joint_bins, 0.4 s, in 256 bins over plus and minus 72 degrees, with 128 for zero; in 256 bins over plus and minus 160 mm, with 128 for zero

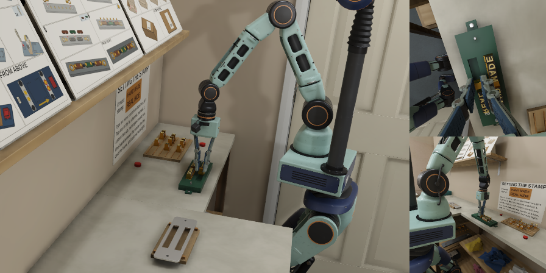R joints -12 24 15 125 -9 33 110, 379 163 879, -1 1 -100, 97 23 -1, 15. Torso joints 345. Base. Camera -293 1864 1665, 34 -87 -35, -91 -40 10

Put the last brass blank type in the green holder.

130 128 127 129 128 127 127 21 128 128 128 128
